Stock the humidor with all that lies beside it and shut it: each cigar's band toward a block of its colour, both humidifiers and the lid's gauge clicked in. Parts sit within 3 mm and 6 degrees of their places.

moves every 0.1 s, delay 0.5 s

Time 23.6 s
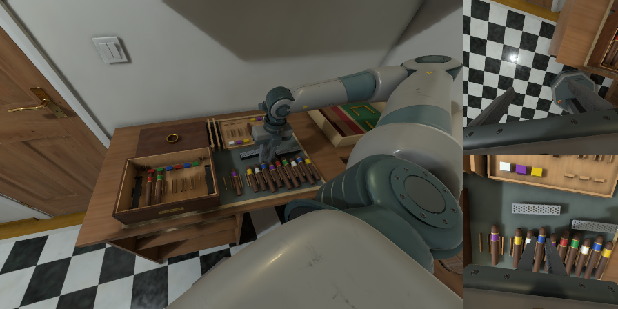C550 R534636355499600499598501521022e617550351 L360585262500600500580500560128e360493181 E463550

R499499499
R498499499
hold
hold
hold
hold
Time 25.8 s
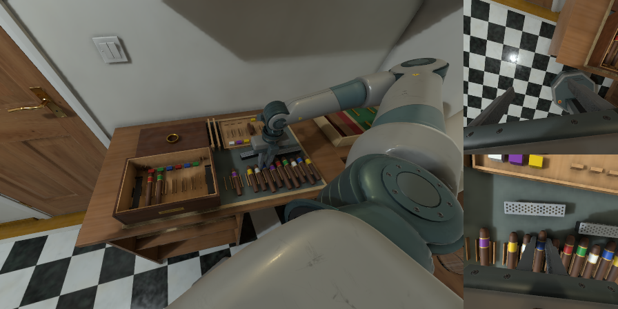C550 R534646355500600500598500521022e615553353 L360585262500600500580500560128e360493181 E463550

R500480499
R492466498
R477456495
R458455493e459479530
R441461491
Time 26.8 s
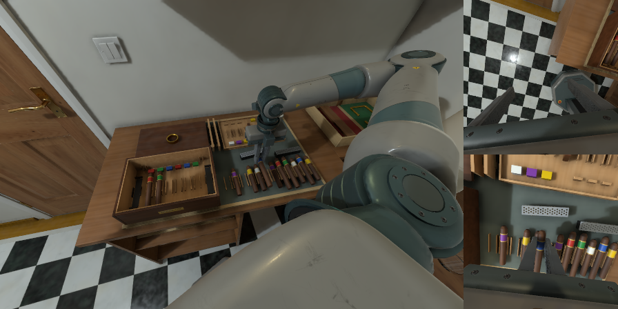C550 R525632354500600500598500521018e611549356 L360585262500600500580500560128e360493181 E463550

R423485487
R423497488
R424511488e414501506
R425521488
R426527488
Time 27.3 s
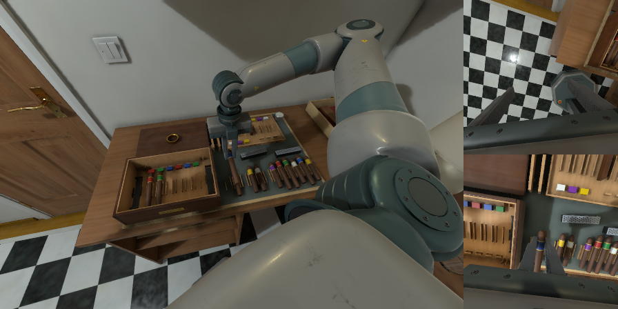C550 R495621349501600500598499521018e578538372 L360585262500600500580500560128e361493180 E463550

R427528489
R430529489
R441530491
R461532494
R481529498
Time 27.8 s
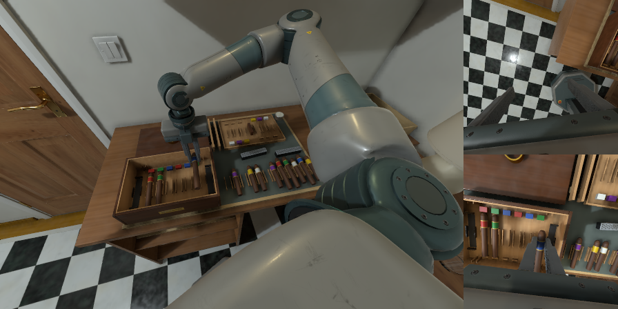C550 R463622344501600500598499520018e542535377 L360585262500600500580500560128e361493180 E463550

hold
R501509501
hold
hold
R501499500
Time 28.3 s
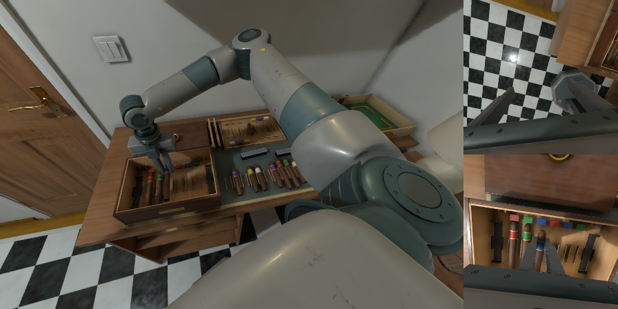C550 R439635340501600500598499520018e515544374 L361585262500600500580500560128e361493180 E463550

hold
hold
hold
R503499500
Re500498500
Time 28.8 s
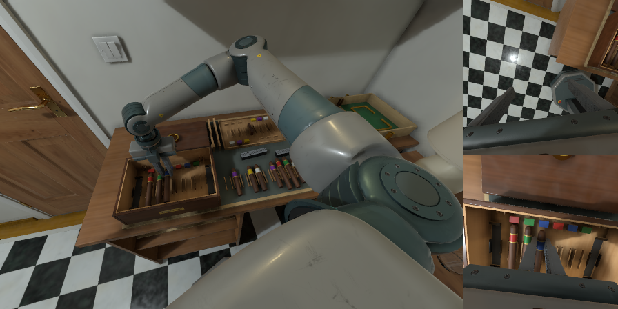C550 R438638340500600500598500521018e513547373 L361585262500600500580500560128e361493180 E463550

hold
hold
R502499500
hold
hold
R501505500
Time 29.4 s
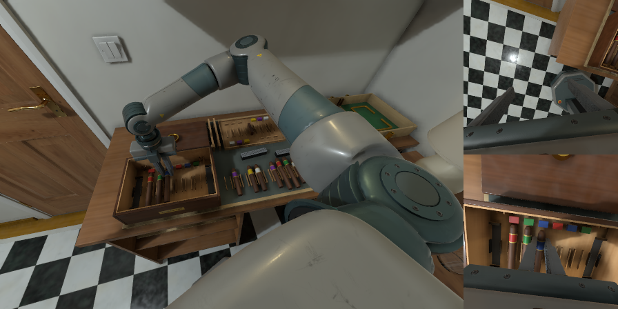C550 R438638341500600500598500521018e513547373 L361585262500600500580500560128e361493180 E463550

R501511500
R501515500
R501514500
R501509500
hold
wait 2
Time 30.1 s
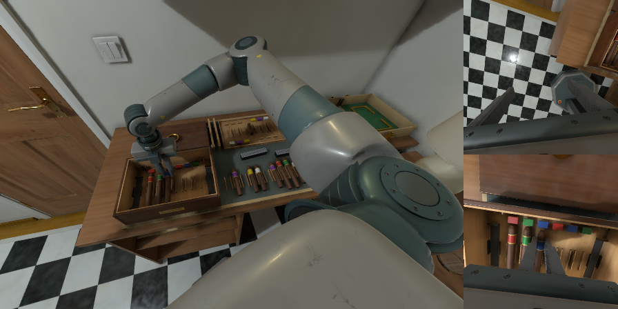C550 R438641341500600500598500521018e513548373 L361586262500600500580500560128e361493180 E463550

R502499499500500500504
hold
R501498500
R501487500
R503472500
R516459502
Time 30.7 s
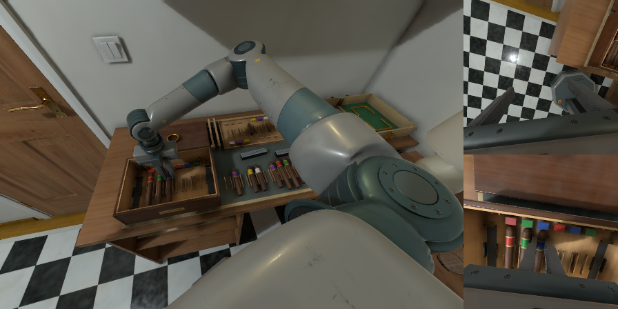C550 R438644341500600500598500521018e513550373 L361586262500600500580500560128e361493180 E463550

R532452504
R551455508e551471510
R565462510e565473510
R573468511
R577472511
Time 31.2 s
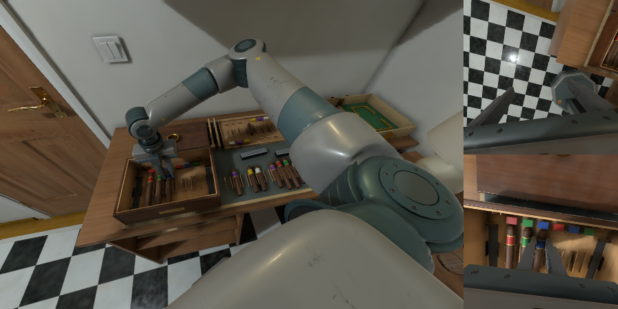C550 R438641341500600500598500521022e513548373 L361586262500600500580500560128e361493180 E463550

R578478511
R580485511e585496495
R580495512e585503490
R581504512e585509484
R581512512
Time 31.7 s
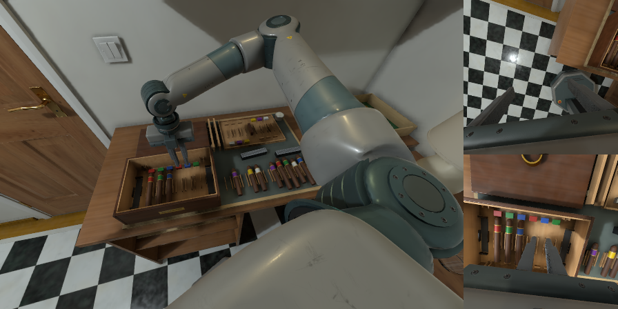C550 R457624344499600500598501521022e534537377 L361585262500600500580500560128e361493180 E463550

R580516511
R579518511
R579519510
R579520511
R578520511
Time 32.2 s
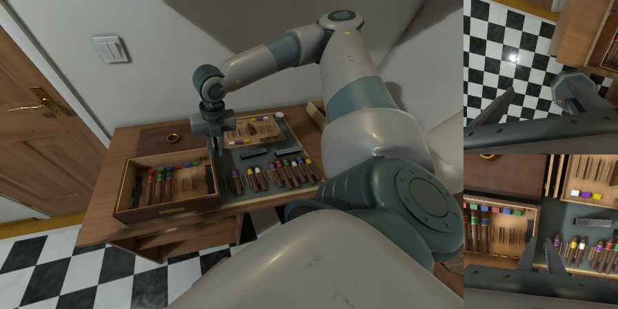C550 R489618349499600500598501521022e570535375 L360585262500600500580500560128e361493180 E463550

R576519510
R573519510
R558520508
R539521505
R520516502
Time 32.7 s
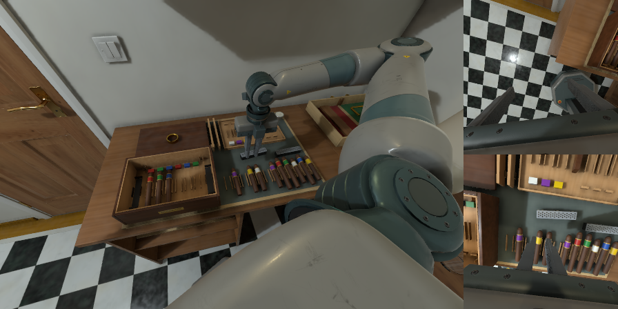C550 R522625354499600500598501521022e606545359 L360585262500600500580500560128e360493180 E463550

hold
hold
hold
hold
hold
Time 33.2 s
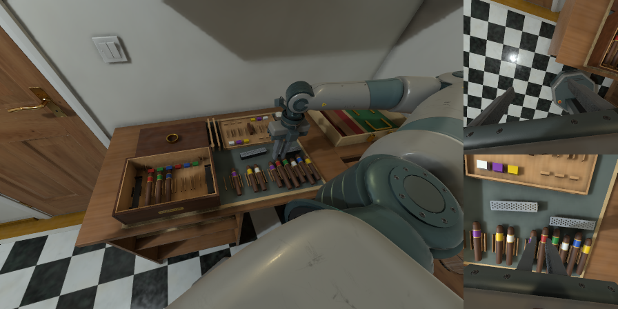C550 R548634358499600500598501521022e630553337 L360585262500600500580500560128e360493181 E463550

hold
R499499498
hold
R499500498
hold
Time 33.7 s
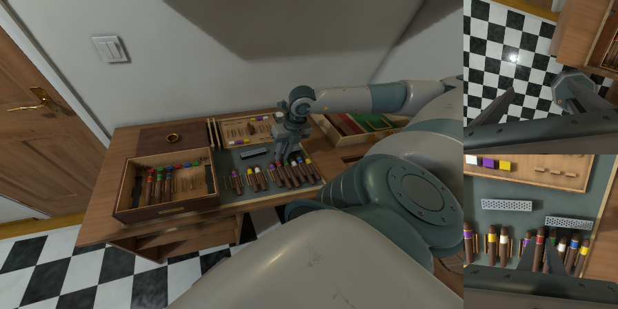C550 R550636358500600500598500521022e631554335 L360585262500600500580500560128e360493181 E463550

hold
R500499499
hold
R500504499
R499515499
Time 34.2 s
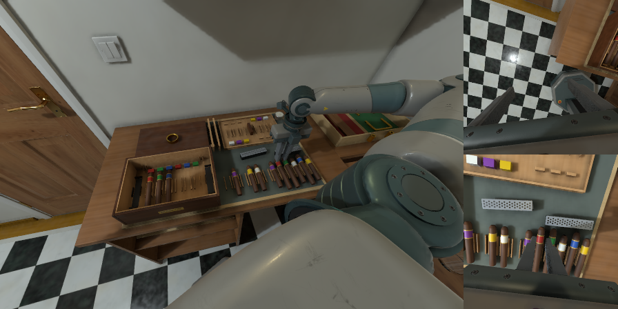C550 R550637358500600500598500521022e631554335 L360585262500600500580500560128e360493181 E463550

R499524499
R499526499
R500521499
hold
hold
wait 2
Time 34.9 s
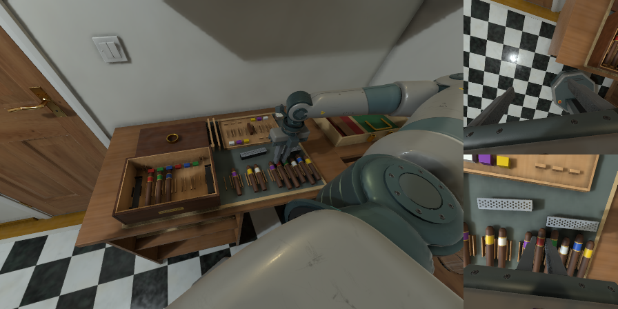C550 R550642358500600500598500521022e630554337 L360585262500600500580500560128e360493181 E463550

R500499499500499500497
R500499499500499500496
R500499499500500500497
hold
R500498499
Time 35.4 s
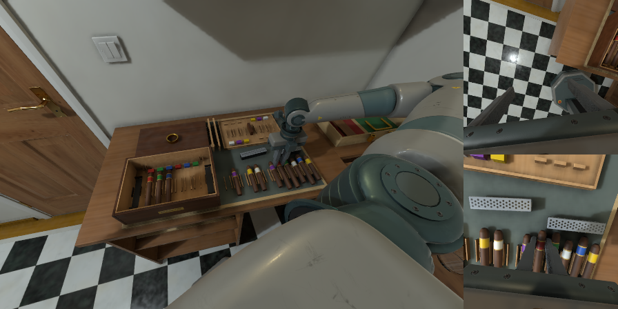C550 R550646358500600500598500521022e629554338 L360585262500600500580500560128e360493181 E463550

R500486499
R497473499
R480463497
R459462493
R439467490e449482554 Le499500502
R427474488e433476563
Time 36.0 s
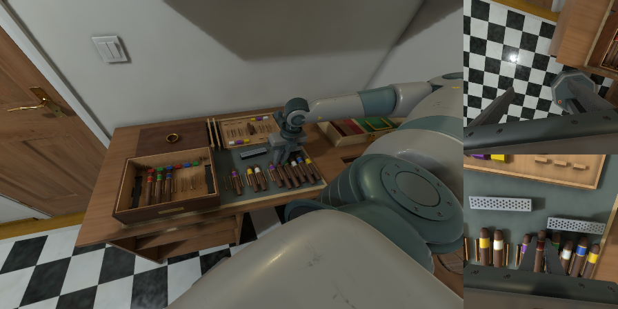C550 R550646358500600500598500521018e629554338 L360585262500600500580500560128e360493181 E463550

R423478488
R422480487
R421480486
R421480486e410476542
R420481486e408477534
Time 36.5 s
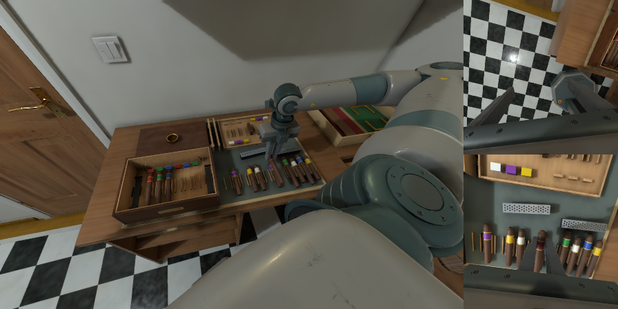C550 R536633356500600500598500521018e622552346 L360585262500600500580500560128e360493181 E463550

R420483486e408479526
R420489487e410486519
R421497487e412493513
R423510487e414504508
R425523487e415514503
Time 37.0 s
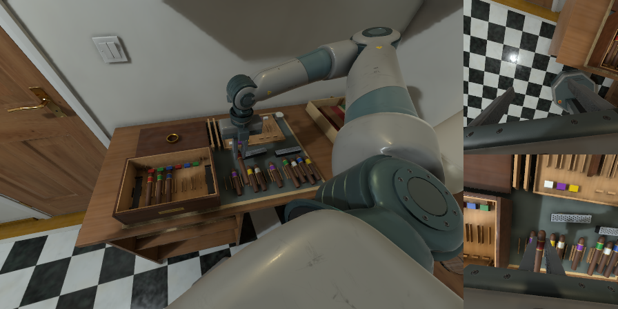C550 R504625351501600500598499521018e588542369 L360585262500600500580500560128e360493180 E463550

R429531488e419520498
R432534489e425523494
R447532492
R464529494
R483521497
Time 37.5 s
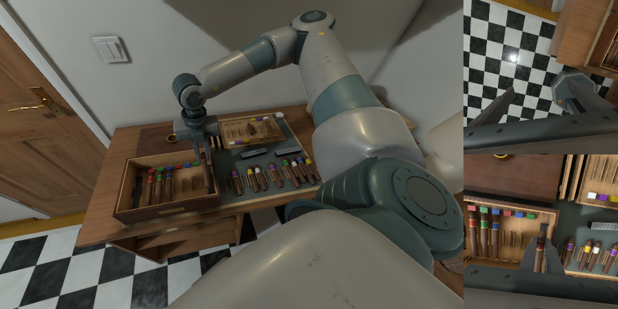C550 R471623346501600500598499521018e551536377 L360585262500600500580500560128e361493180 E463550

hold
hold
R501500501
hold
hold
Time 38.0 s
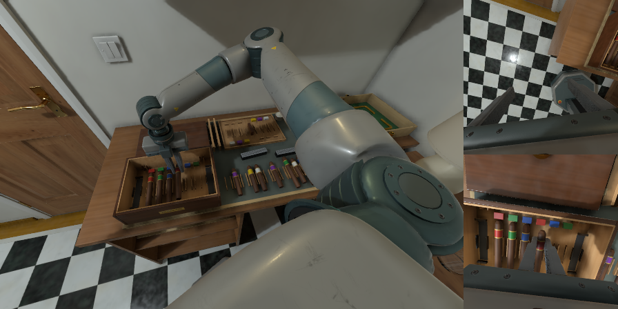C550 R448636342501600500598499521018e523543376 L361585262500600500580500560128e361493180 E463550

R501506500
R502512500
R502515500
R502514500
hold
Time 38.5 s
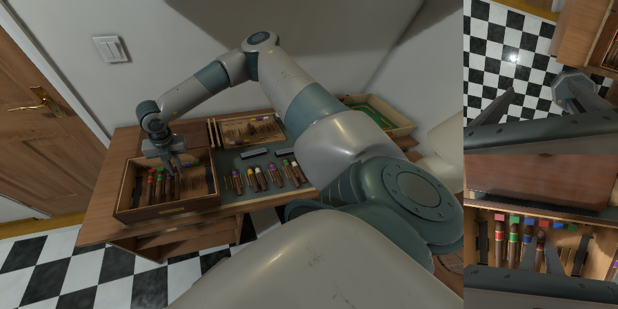C550 R446638342500600500598500521018e521546375 L361585262500600500580500560128e361493180 E463550

hold
R501500500
hold
hold
hold
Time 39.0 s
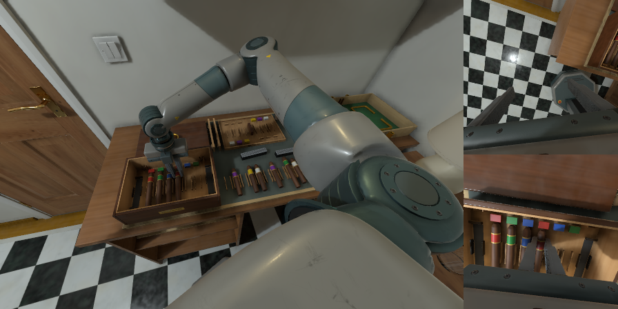C550 R447643342500600500598500521018e521548375 L361585262500600500580500560128e361493180 E463550

hold
R502500500
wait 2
R502499500500500500504
hold
R502492500
R502479500
R511466501
R529458504e529473504
R549457507e550471506
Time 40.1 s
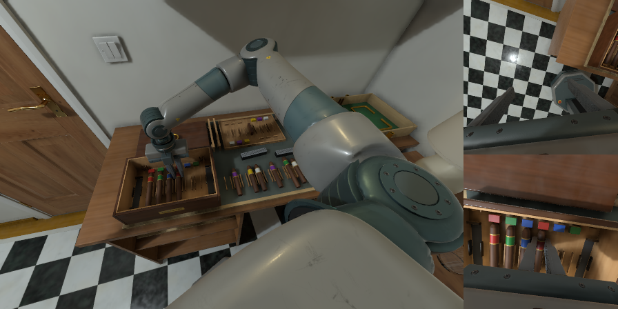C550 R447644343500600500598500521022e521549375 L361585262500600500580500560128e361493180 E463550

R562459509e563473505
R570465510e574481503
R573473511e577487499
R576482511e582495495
R577492511e583502490
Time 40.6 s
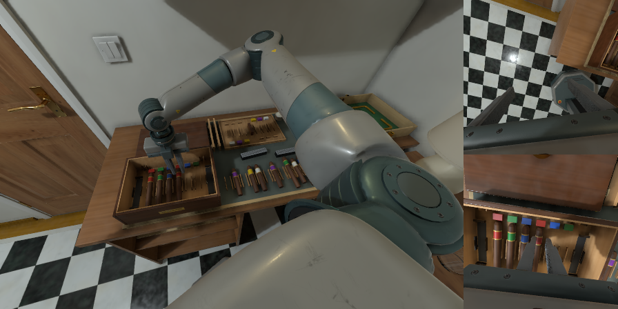C550 R450635343500600500598500521022e525544376 L361585262500600500580500560128e361493180 E463550

R578501511e584508485
R579508511
R578511511
R578513511
R578513511
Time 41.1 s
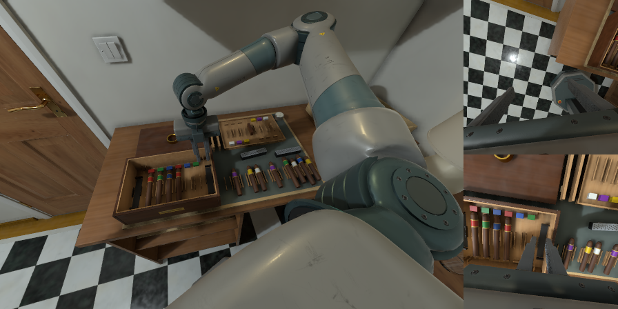C550 R477622347499600500598501521022e555536377 L361585262500600500580500560128e361493180 E463550

R577513511
R577514510
R577514510
R577514510
R575513510
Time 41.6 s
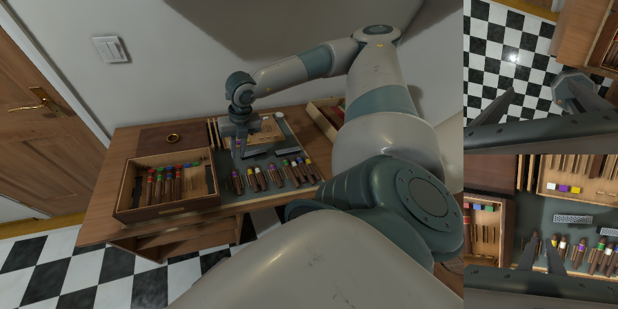C550 R509624352499600500598501521022e591541367 L360585262500600500580500560128e360493180 E463550

R564514509e542518444
R545517506
R526516503501500499500
R511511501
hold
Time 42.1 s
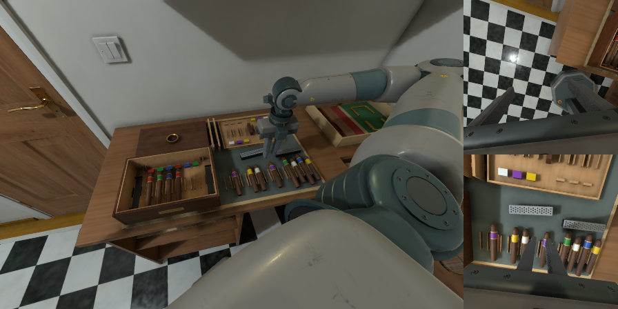C550 R540630357499600499598501521022e624551344 L360585262500600500580500560128e360493180 E463550

hold
hold
hold
hold
hold
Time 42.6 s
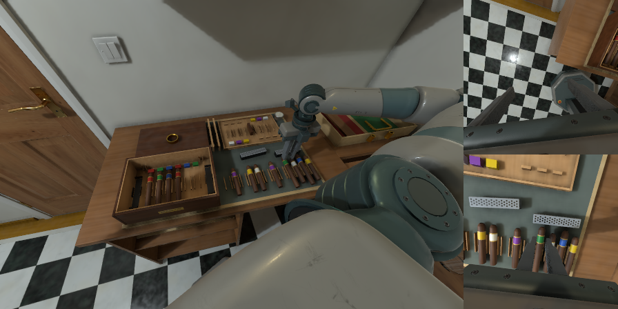C550 R558637360500600500598500521022e636556328 L360585262500600500580500560128e360493181 E463550

R499499498
hold
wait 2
R499511499
R499522499
R499527499
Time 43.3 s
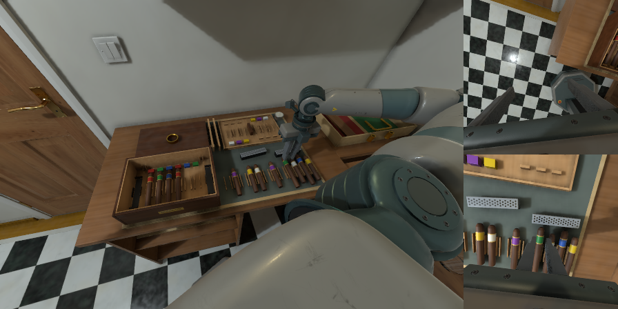C550 R558637360500600500598500521022e636556328 L360585262500600500580500560128e360493181 E463550

R500524499
R500515499
hold
hold
hold
R500499499500500500497
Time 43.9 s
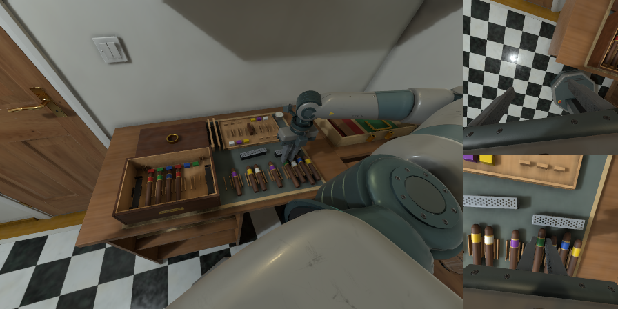C550 R558642360500600500598500521022e635556330 L360585262500600500580500560128e360493181 E463550

R500499499500500500496
R500499499500500500497
hold
R500496499
R500485499
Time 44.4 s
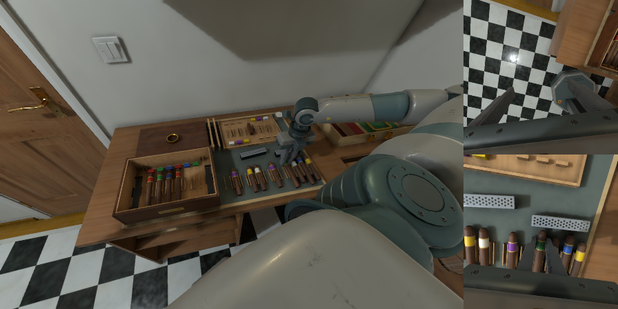C550 R558646360500600500598500521022e634555331 L360585262500600500580500560128e360493181 E463550

R497473499
R480465497
R461464493
R441470491
R430476489
R425482488e433477566
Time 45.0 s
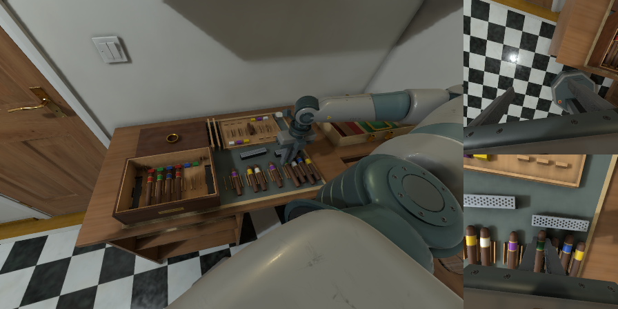C550 R558644360500600500598500521018e634555330 L360585262500600500580500560128e360493181 E463550

R424483487e425474564
R425483488e422472557
R425483487
R424483488
R423483487
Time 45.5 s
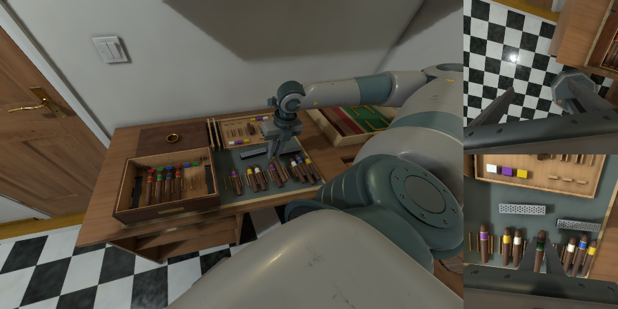C550 R538632357501600500598499521018e624552344 L360585262500600500580500560128e360493181 E463550

R423484487
R424487487e416483523
R426494488e416487516
R429505488
R438525490
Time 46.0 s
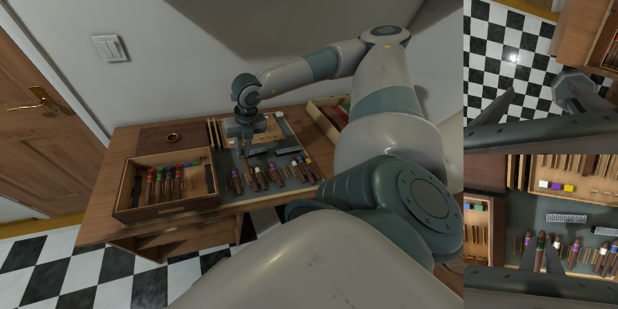C550 R507624353501600500598499521018e592540367 L360584262500600500580500560128e361493180 E463550

R449540492
R465545495
R480539497
R492525498
hold
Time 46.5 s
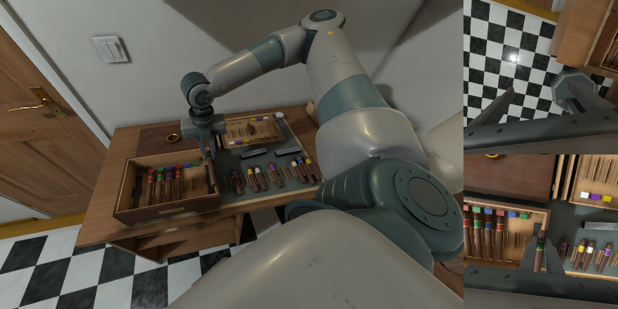C550 R476623348501600500598499521018e556535377 L360585262500600500580500560128e361493180 E463550

R501503500
hold
hold
hold
hold
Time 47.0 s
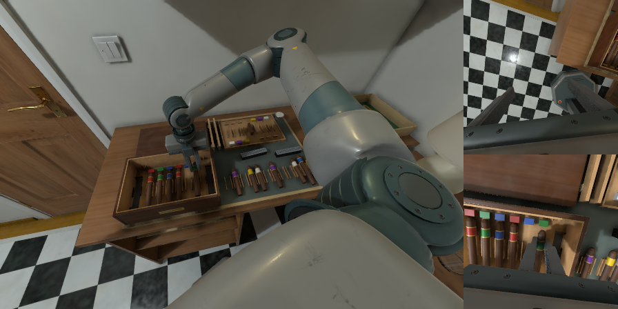C550 R464638346501600500598499521018e538544378 L361585262500600500580500560128e361493180 E463550

R502499500
hold
hold
R502500500
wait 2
R501505500e498502500
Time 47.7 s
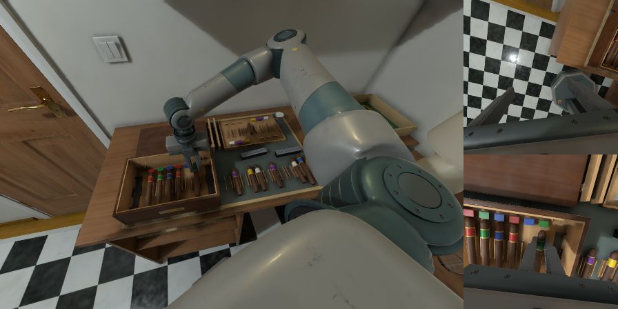C550 R464638346500600500598500521018e538545378 L361585262500600500580500560128e361493180 E463550

R501511500e496504500
R501515499
R501514499
hold
hold
hold
